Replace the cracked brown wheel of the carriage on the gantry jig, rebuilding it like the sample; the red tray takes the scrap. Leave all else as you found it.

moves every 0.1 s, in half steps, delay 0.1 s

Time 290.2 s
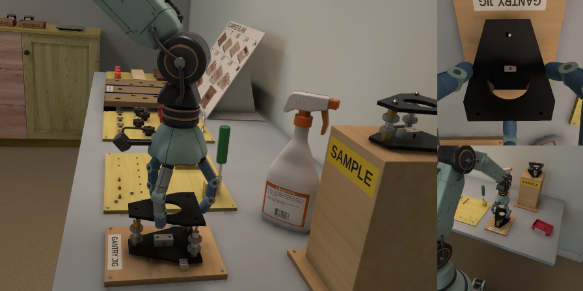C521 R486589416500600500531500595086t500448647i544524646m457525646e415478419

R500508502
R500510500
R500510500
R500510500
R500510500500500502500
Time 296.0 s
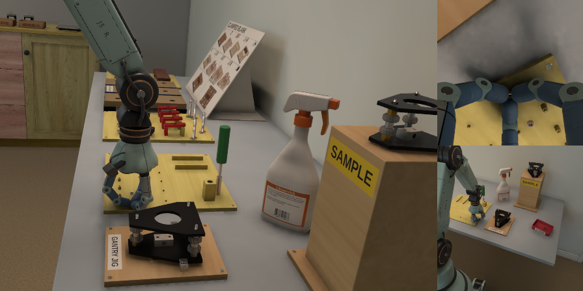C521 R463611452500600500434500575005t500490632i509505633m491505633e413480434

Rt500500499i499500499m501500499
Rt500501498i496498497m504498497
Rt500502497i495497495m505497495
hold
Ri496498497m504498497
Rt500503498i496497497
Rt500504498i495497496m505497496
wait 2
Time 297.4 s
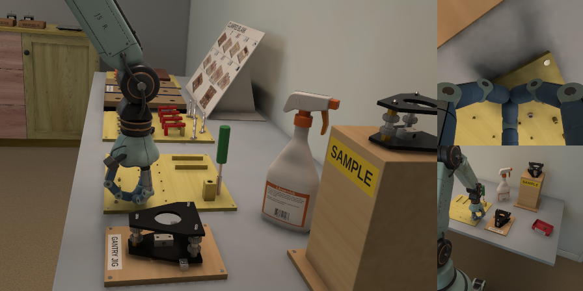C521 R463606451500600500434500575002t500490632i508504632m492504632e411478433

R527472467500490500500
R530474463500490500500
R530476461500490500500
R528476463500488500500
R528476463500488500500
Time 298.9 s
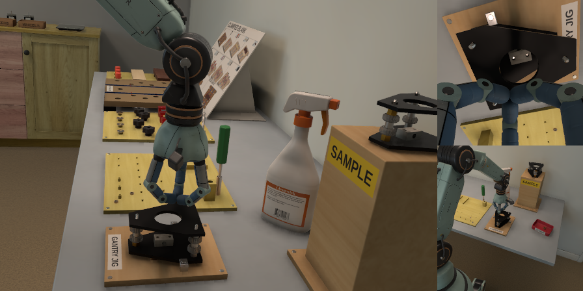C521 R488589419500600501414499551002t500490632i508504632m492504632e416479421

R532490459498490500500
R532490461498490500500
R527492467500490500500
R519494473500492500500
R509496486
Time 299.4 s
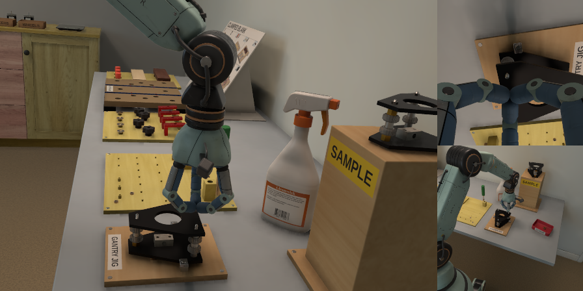C521 R496587409500600500410499543002t500490632i508504632m492504632e421482417

Rt500504497i495496496m505496496
R500500500
hold
R500502500
R500512500500492500500
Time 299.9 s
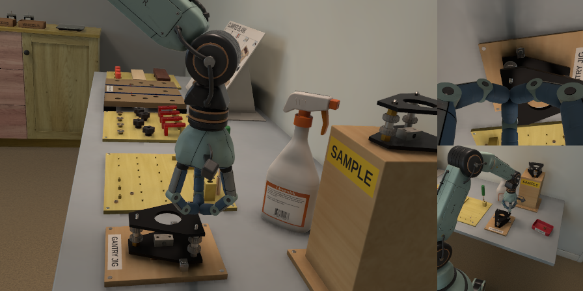C521 R497587408500600500409500542002t500490632i508504632m492504632e421483416

R498522502500484500500
R500526502500486500500
R500524500500492498500
R500518500500496500500
R500510500500498500500
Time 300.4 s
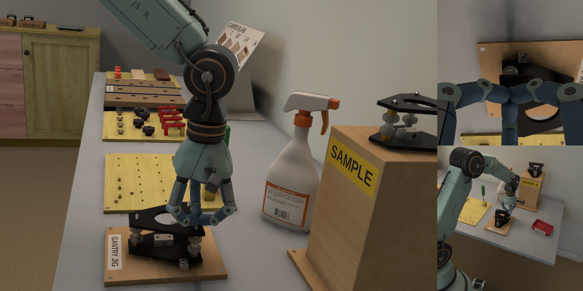C521 R497592408500600500406500533002t500490632i508504632m492504632e423485416

R500508500
R500506500
hold
hold
R502504500500524500500t500506496i491495493m509496493
R502504500500552500500t500507495i490495492m510495492
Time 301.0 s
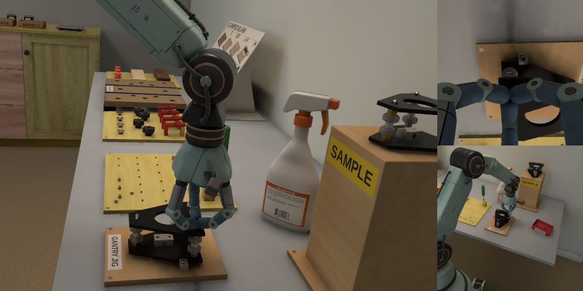C521 R497593408500600500405500532002t500491632i508504632m492504632e424485416

R502504500500580500500i489494492
R502504500500604500500
R500502500500612500500
R500502500500614500500
R500502500500614500500
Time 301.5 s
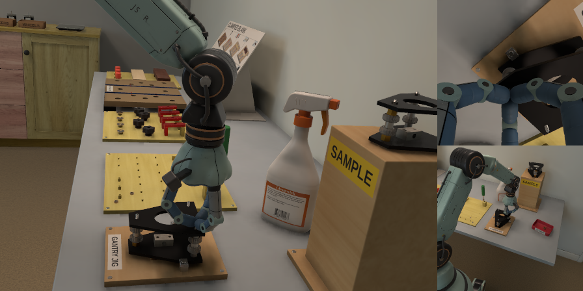C521 R497593408500600500455500589002t500491632i508504632m492504632e424485416

R500502500500614500500
R500502500500614500500
R500502500500614500500
R500502500500612500500
R500502500500612500500
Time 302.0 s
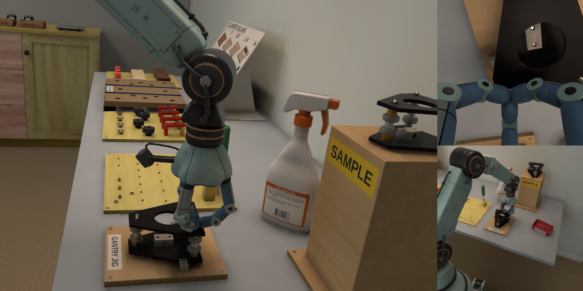C521 R497593408501600500557500582002t500491632i508504632m492504632e424485416

R500502500502612500500
R500502500502614500500
R500502500500612500500
R500502500500612500500
R500502500500614500500
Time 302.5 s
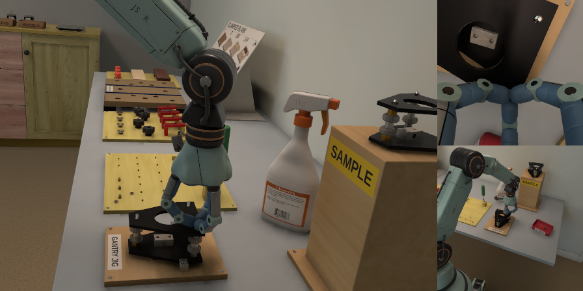C521 R497593408500600500599500490002t500491632i508504632m492504632e424485416

R500502500500612500500
R500502500500612500500
R500502500500614500500
R500502500500614500500
R500502500500614500500
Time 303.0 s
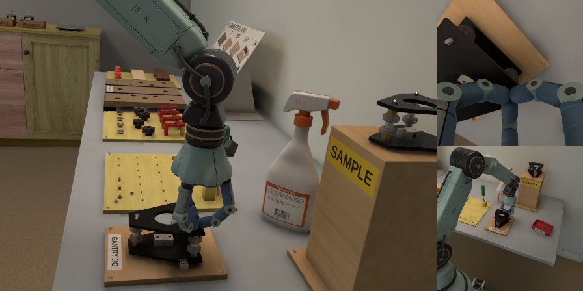C521 R497593408500600500538500408002t500491632i508504632m492504632e424485416

R500502500500614500500
R502502500500610500500
R502502500500612500500
R502502500500612500500
R502502500500612500500
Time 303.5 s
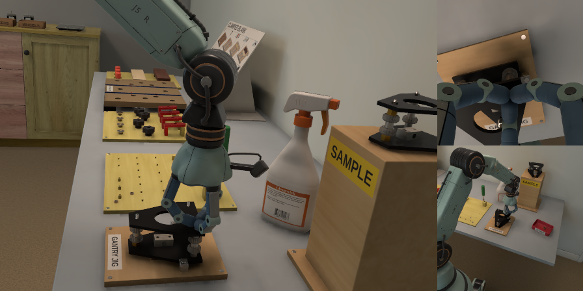C521 R497593408500600500437500422002t500491632i508504632m492504632e424485416

R502502500500606500500t500505497i492496494m508496494
R502502500500576500500t500502499i497498498m503498498
R502502500500540500500t500499500i501500500m499500500
R502502500500506500500t500496500i503502500m497502500
R500502500500478500500
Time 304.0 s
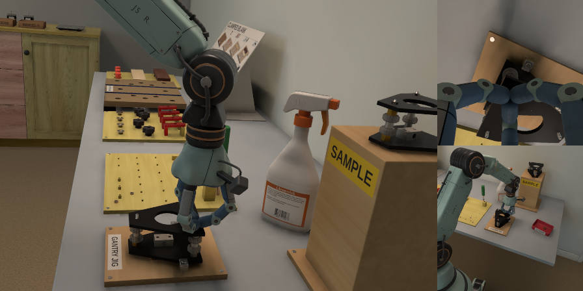C521 R497593408500600500401500490002t500491632i508504632m492504632e424485416

R500500500500440500500t500498500i502501500m498501500
R500500500500406500500t500499500i502501500m499501500
R500500500500392500500
R500500500500388500500
R500500500500390500500t500500501m499501501
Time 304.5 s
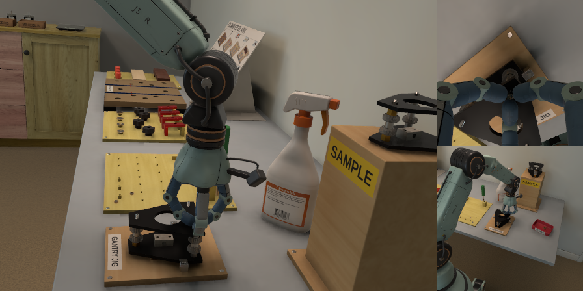C521 R497594408500600500425500434009t500487632i511506632m489506632e424485416

R500500500500392500500
R500500500500388500500
R500500500500390500500
R500500500500390500500
R500500500500390500500
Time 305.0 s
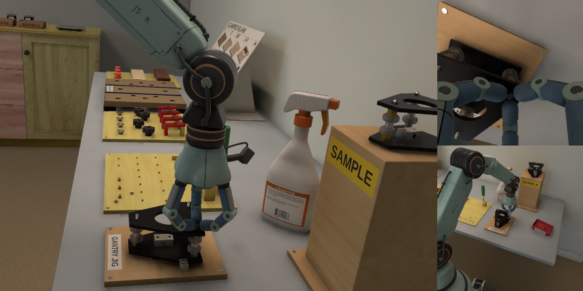C521 R497594408500600500521500402010t500487633i512506632m489507633e424485416

R500500500500388500500
R500500500500390500500
R500500500500388502500
R500500500500388502500
R500500500500392500500
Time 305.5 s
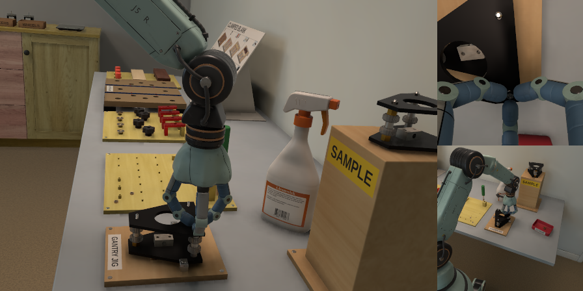C521 R497594408500600500595500470010t500487633i512506632m489507633e424485416

R500500500500390500500
R500500500500390500500
R500500500500390500500
R500500500500390500500
R500500500500390500500
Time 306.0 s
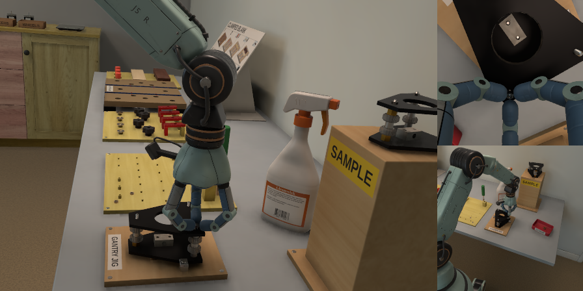C521 R497594408500600500574500567010t500487633i512506632m489507633e424485416

R500500500500390500500
R500500500500388500500
R500500500500392500500
R500500500500396500500t500505500i496498501m504497500
R500500500500426500500
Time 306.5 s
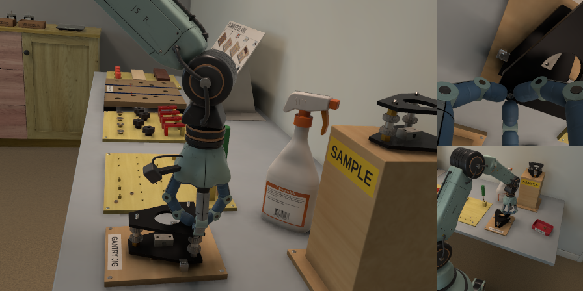C521 R497594408500600500479500598010t500487633i512506632m489507633e424485416

R500500500500460500500t500505500i496498500m505497500
R500500500500482500500t500500499i495497500m505497500
Rt500502499i497498498m503499498
R500502500t500504497i495497496m505497496
Rm505498495
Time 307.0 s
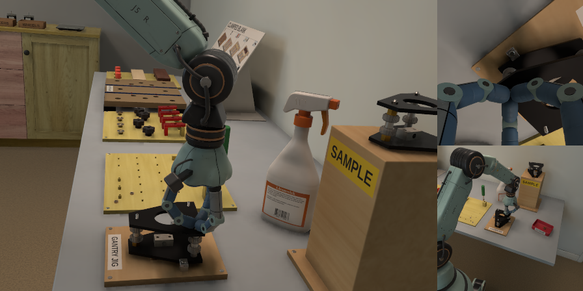C521 R497593408500600500443500582002t500491633i508504634m492504634e424485416

R500504500500502500500m504498496
R500502500500512500500
R500502500500528500500i495497496m505497496
R500502500500562500500
R500502500500594502500t500505497i494496495m506496495
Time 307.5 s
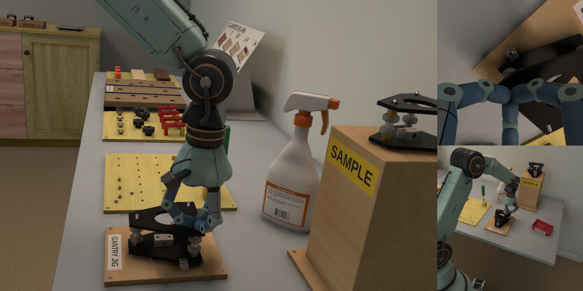C521 R497594408500600500452500588002t500491632i508505633m492505633e424485416

R500502500500608502500i493495494m507496495
R500502500500612500500i492495494m508495494
R500502500500610500500t500506496i491494493m508495493
R500502500500610500500
R500502500500610500500t500507495i490494492m510494492
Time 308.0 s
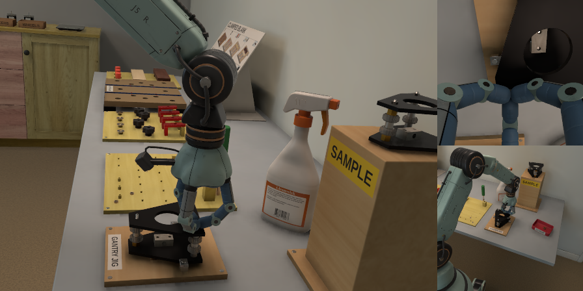C521 R497594408500600500546500589002t500491632i508505633m492504633e424485416

R500502500500612500500
R502502500500612500500t500508495i489493491
R502502500500608500500
R502502500500608500500
R502502500500612500500
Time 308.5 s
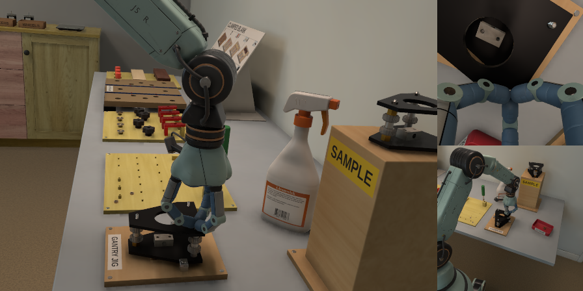C521 R497594408500600500600500505002t500492632i508505633m492504633e424485416

R502502500500610500500
R502502500500610500500
R502502500500610500500
R502502500500610500500
R502502500500610500500
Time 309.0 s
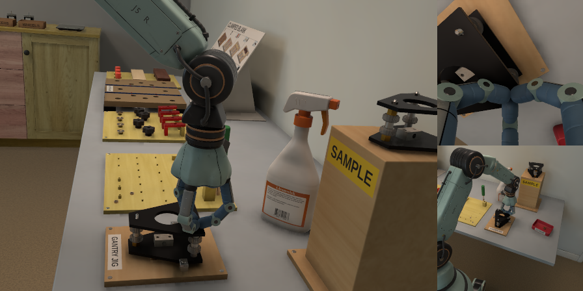C521 R497594408500600500553500415002t500492632i508505633m492504633e424485416

R502502500500610500500
R502502500500610500500
R502502498498610500500
R502502498498612500500
R500502500500612500500
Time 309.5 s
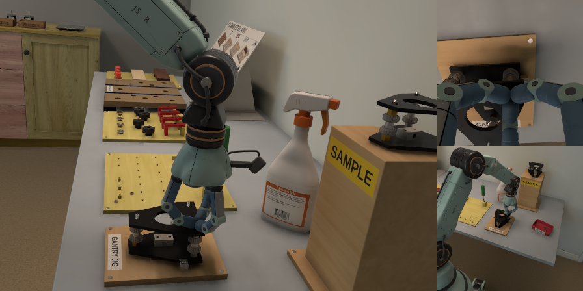C521 R497594408500600500454500411002t500492632i508505633m492504633e424485416

R500502498500610500500m510493491
R500502498500602500500t500506496i492494493m508495493
R500502500500574500500t500502499i497498498m503498498
R500502500500540500500t500499500i501501500m499501500
R500502500500506500500t500497500i503502500m497502500
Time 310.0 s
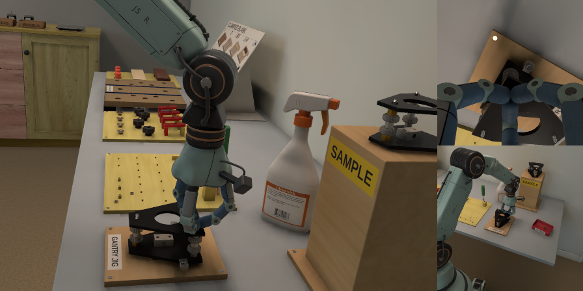C521 R497594408500600500401500485002t500491632i508505633m492504633e424485416

R500502500500478500500t500496500i504502500m496502500
R500502500500440500500i503502500
R500500500500406500500t500498500
R500500500500392500500
R500500500500388500500
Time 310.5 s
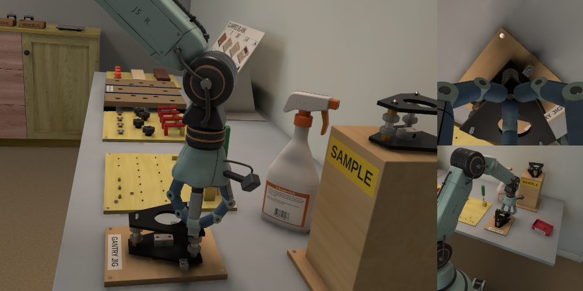C521 R497594408500600500413500451010t500488632i511507633m489506633e424486416

R500500500500388500500
R500498500500390500500i500499500
R500500500500390500500
R500500500500390500500
R500500500500390500500
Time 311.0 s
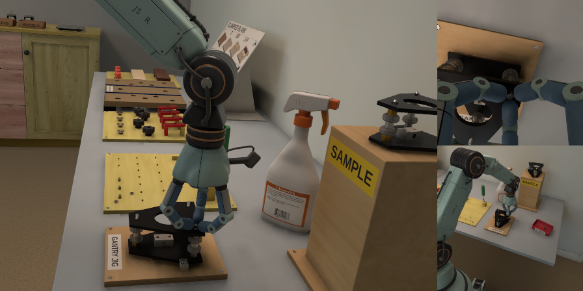C521 R497594408500600500500500400010t500487632i512507633m488507633e424485416

R500500500500392500500
R500500500500390500500
R500500500500390500500
R500500500500390500500
R500500498500388500500
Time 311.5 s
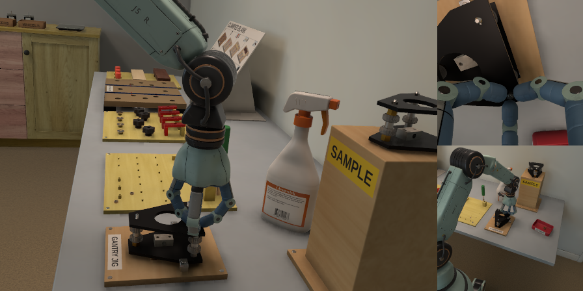C521 R497594408500600499586499449010t500487632i512506633m488507633e424485416

R500500498500388502500
R500500500500390502500
R502500502500388500500
R500500500500390500500
R500500500500390500500
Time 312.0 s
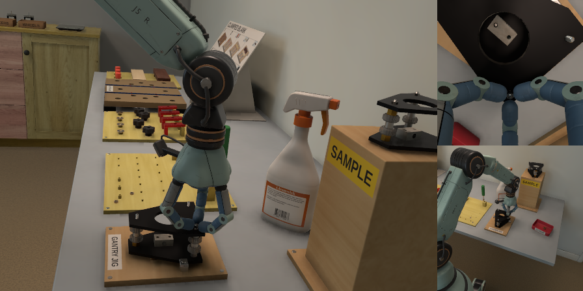C521 R497594408500600500587500550010t500487632i512506633m488507633e424485416

R500500500500388500500
R500500500500388500500
R500500500500388500500
R500500500500390500500
R500500500500396500500t500505500i495498500m504498500
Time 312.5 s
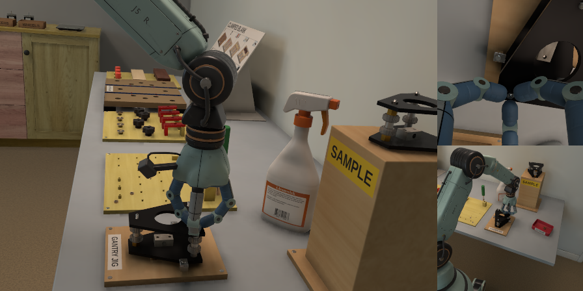C521 R497594408500600500500500600010t500487632i512506633m488507633e424485416

R500500500500426500500
R500500500500458500500i495498500m505498500
R500500500500482500500t500499500i500500499m505497500
Rt500501499i498498498m502499498
Rt500504498i495496496m505497496
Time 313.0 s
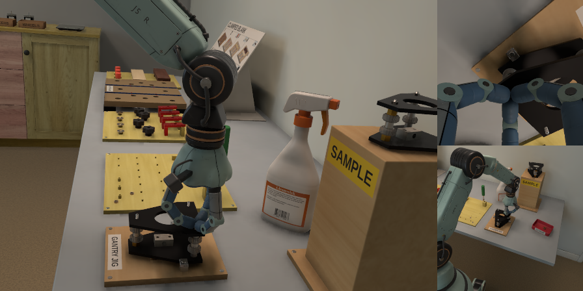C521 R497594408500600500444500583003t500491633i508505633m492505633e424485416

Rt500504498
R500502500500502500500i495497497m504498497
R500502500500510500500
R500502500500526500500
R500502500500562500500
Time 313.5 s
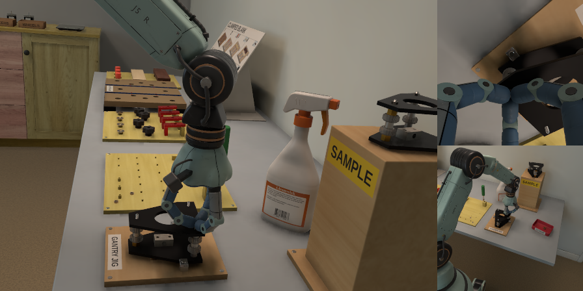C521 R497594408500600500446500584002t500491632i508505633m492504632e424485416

R500502500500594500500
R500502500500608500500
R500502500500612500500
R500502500500612500500
R500502500500612500500
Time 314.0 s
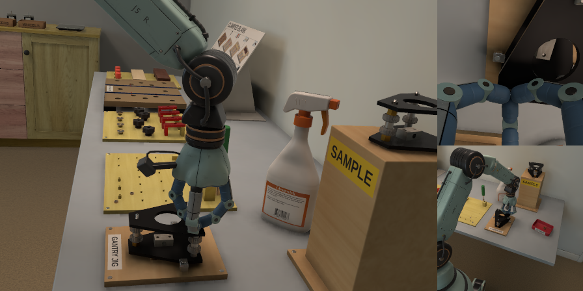C521 R497594408500600500526500597002t500491632i508505633m492504632e424485416

R500502500500610500500
R500502500500610500500
R500502500500610500500
R500502500500610500500
R500502500500610500500
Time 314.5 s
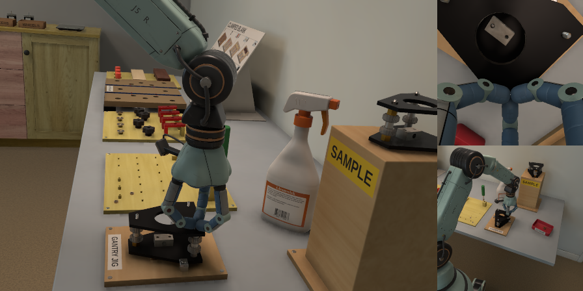C521 R497594408500600500597500525002t500491632i508505633m492504632e424485416

R502502500500612500500i494497496m503498498
R502502500500610500500
R502502500500610500500
R502502500500610500500
R500502500500610500500t500504497i494496495m504498497
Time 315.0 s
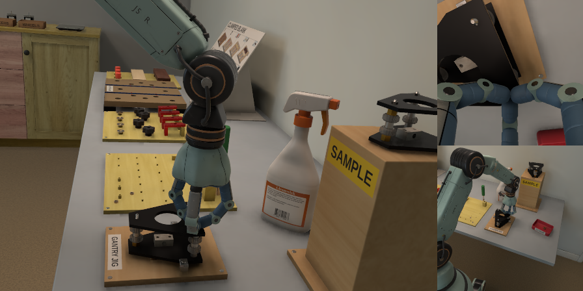C521 R497594408500600500570500429002t500491632i508505633m492504633e424486416

R500502500500612498500t500505497i493496495m505498497
R502502500500612500500t500506496i492495494m506497496
R502502500500608500500
R502502500500610500500i491494493m507496495
R500502500500612500500t500507495i490494492m508496494
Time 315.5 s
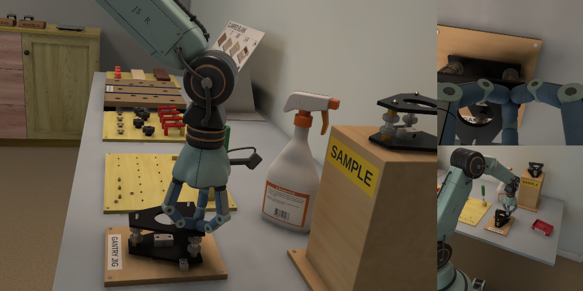C521 R497594408500600500474500404002t500491632i508505632m492504633e424486416

R500502500500610500500
R500502500498610500500t500508494i489493491m509495493
R500502500498604500500t500506496i491495493m507496495
R500502500500574500500t500502499i497498498m503499499
R500502500500540500500t500499500i501500500m499501500
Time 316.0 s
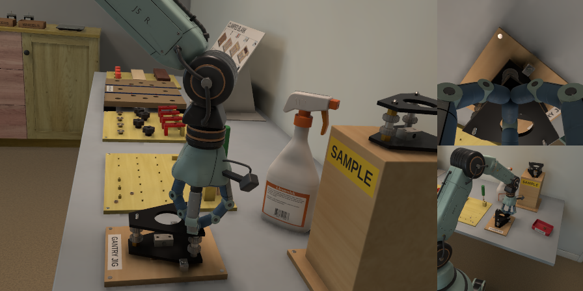C521 R497594408500600500404500473002t500491632i508505632m492504633e424485416

R500502500500506500500t500496500i503502500m497502500
R500502500500478500500
R500502500500436500500
R500500500500402500500m498501500
R500500500500386500500i501500500
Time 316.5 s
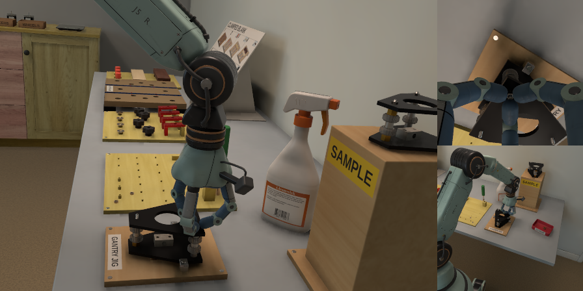C521 R497594408500600500405500468008t500488632i510507632m490506633e424486416

R502500500500382500500
R500500500500384500500
R500500500500384500500
R500498500500382500500
R500500500500384500500
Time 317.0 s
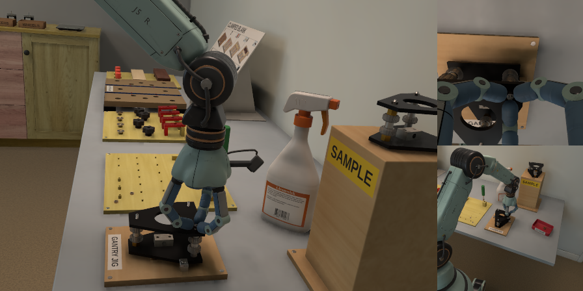C521 R497594408500600500485500401010t500487632i511507632m488507632e424485416

R500500500500384500500
R500500500500384502500
R500500500500384502500
R500500500502384500500
R500500498502384500500
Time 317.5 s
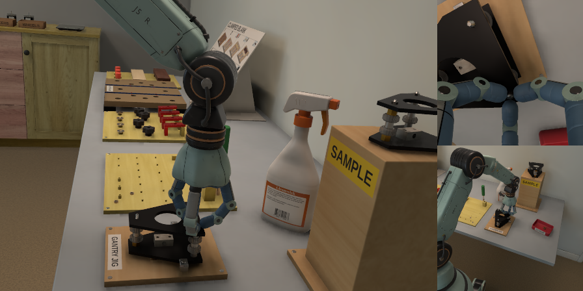C521 R497594408500600499582500443010t500487632i511507632m488507632e424486416

R500500498500384500500
R500500500500384500500
R500500502500382500500
R500500500500384500500
R500500500500390500500t500505500i496497500m504498500
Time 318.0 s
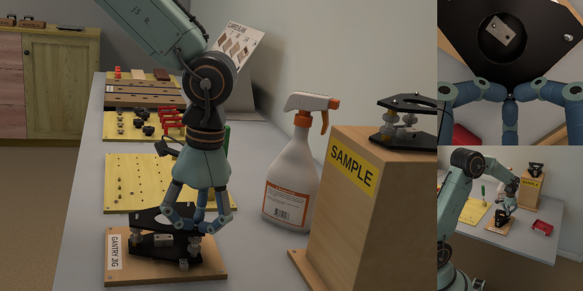C521 R497594408500600500588500548010t500487632i511507632m488507632e424485416

R500500500500420500500
R500500500500458500500m504498500
R500500500500494500500t500499500m504497500
R500500500500522500500t500501499m501499499
R500502500500564500500t500504497i495497496m505497496
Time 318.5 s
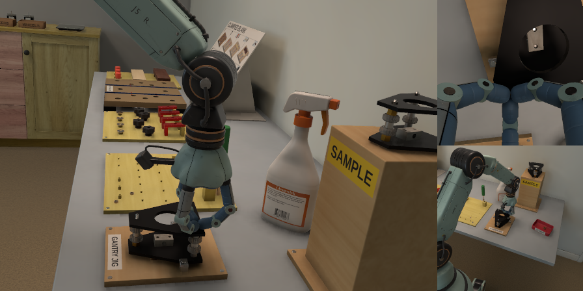C521 R497594408500600500547500588003t500491633i509505633m492505633e424485416

R500502500500600500500t500504498
R500502500500614500500
R500502500500616500500
R500502500500618500500t500504498i494497496m505497496
R502502500500618500500
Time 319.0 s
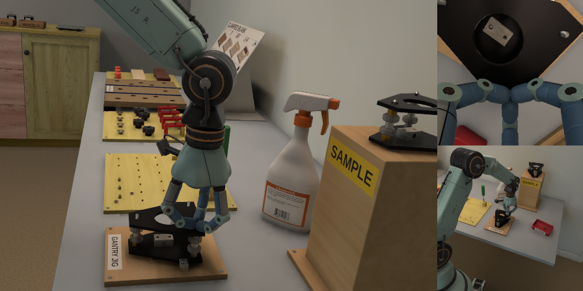C521 R497594408500600500598500522002t500491632i508505633m492505633e424485416

R502502500500618500500
R500502500500616500500
R500502500500616500500
R500502500500616500500t500505497i494496495m507497495
R500502500500616500500
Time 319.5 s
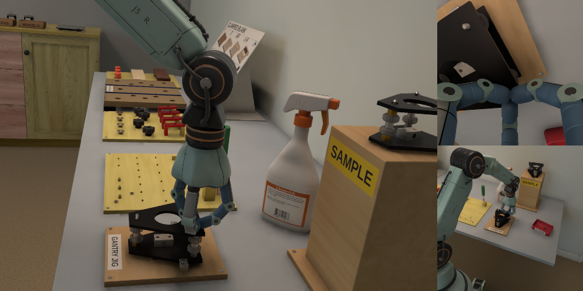C521 R497594408500600500563500422002t500491632i508505633m492504632e424485416

R500502500500618500500t500506496i492495494m508496494
R500502500500618500500
R500502500500618500500t500507495i491494493m509496493
R500502500500616500500i490494492m510495492
R500502500500616500500
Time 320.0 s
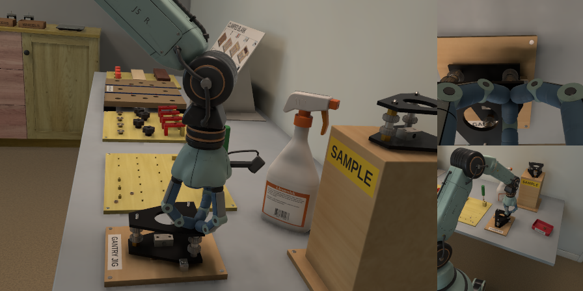C521 R497594408500600500458500409002t500491632i508505633m492504632e424485416

R500502500500616500500
R500502500500610500500t500506496i492495494m508496494
R500502500500578500500t500502499i497498498m503499498
R500502500500544500500t500499500i501501500m499501500
R500502500500518500500t500496500i503502500m497502500
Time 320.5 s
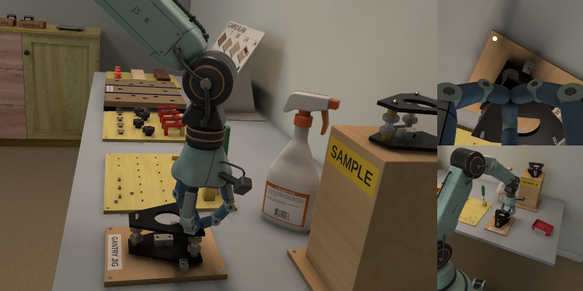C521 R497594408500600500401500484002t500491632i508505633m492504632e424485416

hold
hold
Ri502501500
hold
R500500500500490500500
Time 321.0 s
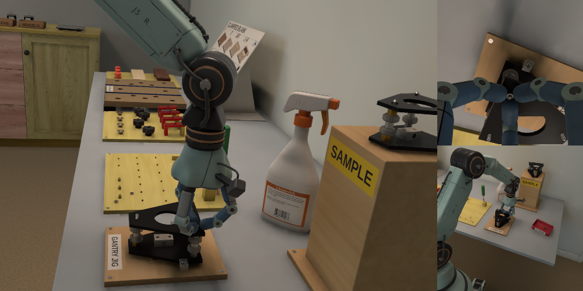C521 R497594408500600500400500492009t500487632i511507632m489506632e424485416

R500500500500472500500
R500500500500436500500
R500500500500402500500
R500500500500386500500
R500500500500382500500
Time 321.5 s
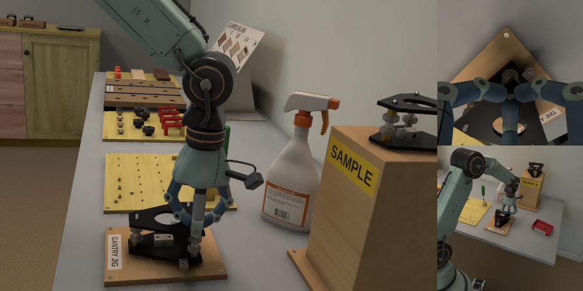C521 R497594408500600500420500440010t500487632i511507632m489506633e424486416

R500500500500384500500
R500500500500384500500
R500500500500382500500
R500500500500384500500
R500500500500384500500
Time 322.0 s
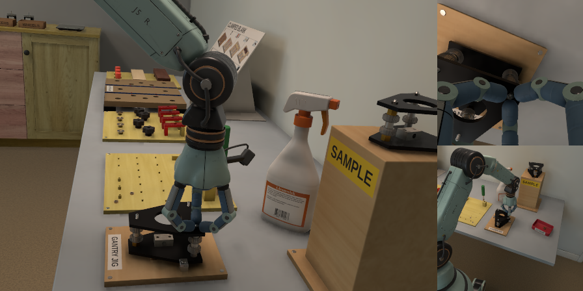C521 R497594408500600500519500402010t500487632i511507632m489506633e424486416

R500500500500384500500
R500500500500382500500
R500500500500384500500
R500500500500384500500
R500500500500384500500
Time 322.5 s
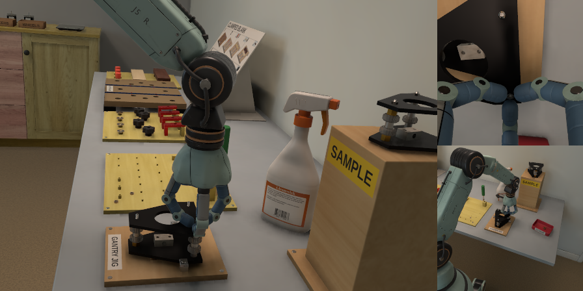C521 R497594408501600500596499472010t500487632i511507632m489506633e424485416

R500500500500382500500
R500500500500382500500
R500500500500382500500
R500500500500390500500t500505500i496497500m504498500
R502500500500420500500
